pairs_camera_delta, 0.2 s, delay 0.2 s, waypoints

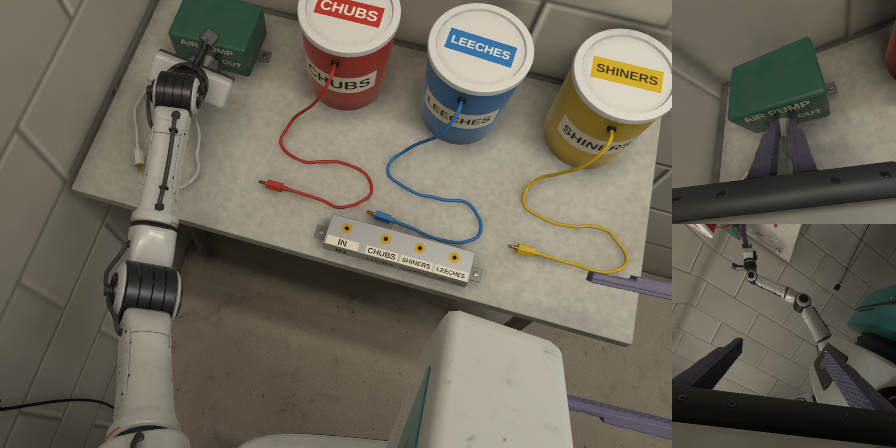R 274 128 710, -97 -21 15, -20 98 5, 128. L -238 -293 1193, -2 -40 92, 92 35 16, 16. Base. Camera 1065, 0 -35 -94

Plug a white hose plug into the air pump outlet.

R: position x=+0 y=+1 z=+0 | L: position x=+1 y=+2 z=-2 rotation rx=+0.3 ry=+0.1 rz=+0.1 grip=+20 | base forward=+0 left=+0 turn_left=+0.0
